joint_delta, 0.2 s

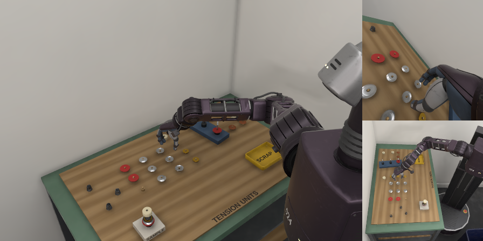R joints -40 58 40 110 39 -69 49, 328 -530 92, 0 0 -100, 69 -72 0, 44, tips 13 11 105, 20 67 105, 6 68 105, -8 34 56, -18 33 50. Torso joints 729. Base. Camera 377 370 837, -8 -81 -58, -99 12 -2

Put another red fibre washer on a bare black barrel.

R593577355468513547522501t500500500i500500500m500500500l500500500 B500500500
